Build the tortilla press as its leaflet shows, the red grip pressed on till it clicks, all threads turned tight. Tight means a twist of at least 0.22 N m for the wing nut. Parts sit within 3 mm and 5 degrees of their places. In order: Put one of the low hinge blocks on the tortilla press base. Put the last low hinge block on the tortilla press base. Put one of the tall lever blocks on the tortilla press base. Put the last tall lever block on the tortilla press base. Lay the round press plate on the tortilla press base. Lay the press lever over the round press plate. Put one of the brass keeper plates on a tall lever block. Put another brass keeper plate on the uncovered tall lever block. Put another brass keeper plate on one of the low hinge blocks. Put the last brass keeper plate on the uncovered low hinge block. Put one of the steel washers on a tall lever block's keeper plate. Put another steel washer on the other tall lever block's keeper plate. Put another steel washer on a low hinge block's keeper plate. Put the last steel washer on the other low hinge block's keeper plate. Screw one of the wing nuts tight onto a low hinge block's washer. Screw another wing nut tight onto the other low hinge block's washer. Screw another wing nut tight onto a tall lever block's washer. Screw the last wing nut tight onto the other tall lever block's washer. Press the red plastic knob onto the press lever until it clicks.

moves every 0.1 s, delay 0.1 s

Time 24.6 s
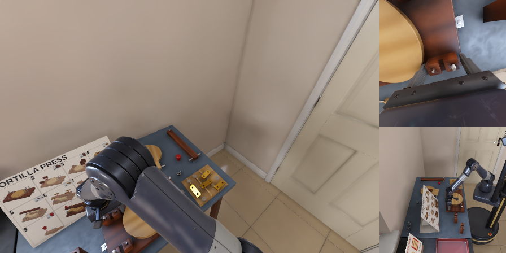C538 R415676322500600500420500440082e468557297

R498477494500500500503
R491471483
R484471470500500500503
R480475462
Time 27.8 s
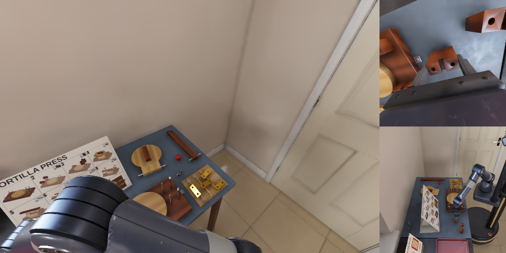C538 R395671285500600501420500440069e461559277

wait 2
R506489504
R512479510
R521472519
R530471526
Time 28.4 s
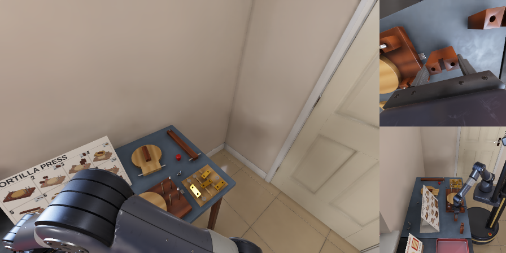C538 R399665288500600500420500440069e464556278

R535472531
R536475532
R537477532
R538478533
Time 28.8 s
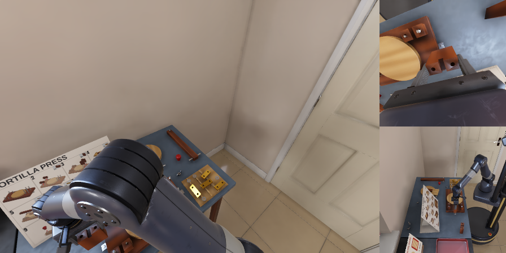C538 R414654302499600500420500440069e477545283

R538480534
R539481534
R539482534
R539483534
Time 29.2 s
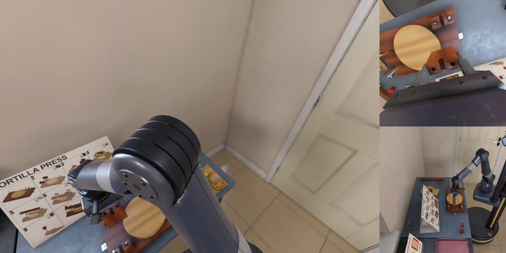C538 R430645316499600500420500440069e490538287

R539484535
R539485535
R540485536
R541486536
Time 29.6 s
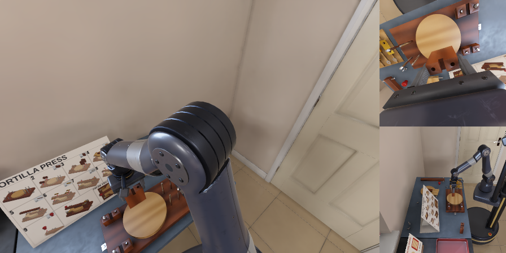C538 R447639332500600500420500440069e502533289

R541488536
R540491535
R536494533
R531498528
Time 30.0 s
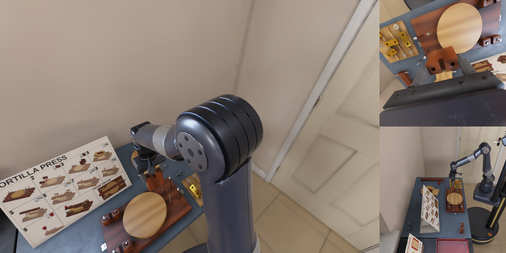C538 R465634347500600500420500440069e510532292

R521503518
R510505509
R504503503
hold
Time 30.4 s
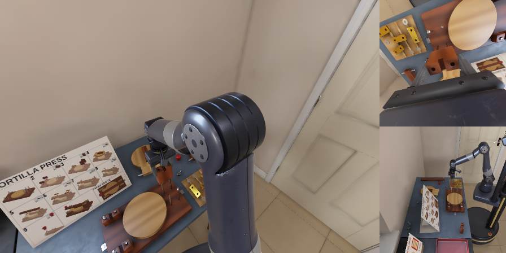C538 R472636354500600500420500440069e512532295

hold
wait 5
R501501499
R501503499
R501505500
